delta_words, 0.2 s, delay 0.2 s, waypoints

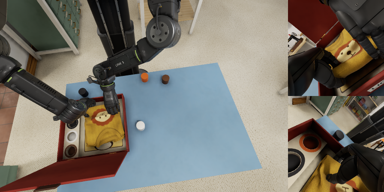R -308 685 225, 2 99 -17, -13 17 98, 40, tips 13 13 105, 18 66 105, 3 66 105, -11 66 102, -23 68 92. L -188 683 242, 1 100 -3, -14 3 99, 40, tips 12 -13 104, 18 -66 105, 3 -66 105, -10 -66 102, -23 -68 92. Base. Camera 1529, -4 91 40, 100 4 0

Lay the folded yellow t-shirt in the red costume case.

R up 15 away 15 tipaway 0 open 1t500500500i500501499m500501500r500500500l500500500 L up 10 away 15 close 1t500502500i500499500m500499500r500500500l500500501 B500500500
